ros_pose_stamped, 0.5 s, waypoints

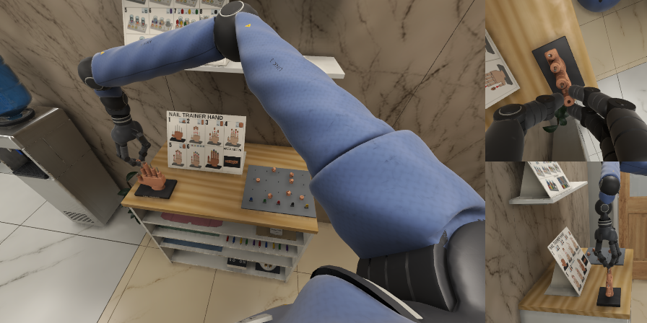R 857 104 196, -3 7 -100, -51 86 7, 4, tips 0 -14 176, 15 12 178, -15 12 178. Head -26 43. Camera 133 -38 745, 65 -32 -69, -43 -90 0
pose: {position: {x: 0.8569, y: 0.1044, z: 0.1963}, orientation: {x: 0.264, y: -0.964, z: -0.037, w: 0.005}}
gripper: {position: 0.0041}
thumb: {thumb_x: 0.0000, thumb_y: -0.0143, thumb_z: 0.1761}
index: {index_x: 0.0152, index_y: 0.0123, index_z: 0.1777}
middle: {middle_x: -0.0152, middle_y: 0.0123, middle_z: 0.1778}
head: {pan: -0.450, tilt: 0.756}

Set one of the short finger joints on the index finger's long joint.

pose: {position: {x: 0.8562, y: 0.1041, z: 0.1921}, orientation: {x: 0.265, y: -0.964, z: -0.036, w: 0.006}}
gripper: {position: 0.0000}
thumb: {thumb_x: 0.0000, thumb_y: -0.0067, thumb_z: 0.1733}
index: {index_x: 0.0152, index_y: 0.0065, index_z: 0.1751}
middle: {middle_x: -0.0152, middle_y: 0.0063, middle_z: 0.1757}
head: {pan: -0.448, tilt: 0.756}
